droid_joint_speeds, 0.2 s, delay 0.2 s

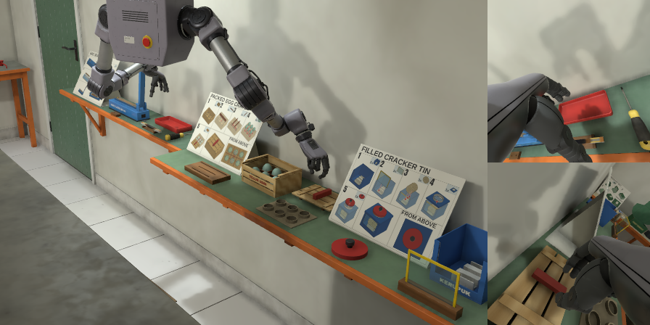R joints -38 49 97 10 -74 129, 189 -632 115, 4 0 -100, -29 -96 -1, 34, tips 15 22 125, 23 71 125, 5 71 125, -11 40 66, -27 38 59. L joints 1 25 108 21 -71 8, 487 386 228, 0 0 -100, -100 0 0, 96, tips 15 12 123, 26 -105 124, 5 -106 125, -16 -106 122, -40 -102 103. Torso joints 642. Base. Camera -1691 -1428 956, 80 48 -37, 52 -86 0

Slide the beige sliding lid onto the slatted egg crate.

[0.03, 0.00, -0.03, 0.03, -0.01, -0.01, 0.75, 0.000, 0.012, -0.002, -0.001, -0.005, 0.001, 0.000, -0.005, -0.002, 0.000, 0.000, -0.007, 0.000, 0.000, -0.006, 0.00, 0.00, 0.00, 0.00, 0.00, 0.00, 0.00, 0.000, 0.000, 0.000, 0.000, 0.000, 0.000, 0.000, 0.000, 0.000, 0.000, 0.000, 0.000, 0.000, 0.000, 0.000, 0.000, 0.000, 0.000, 0.00]
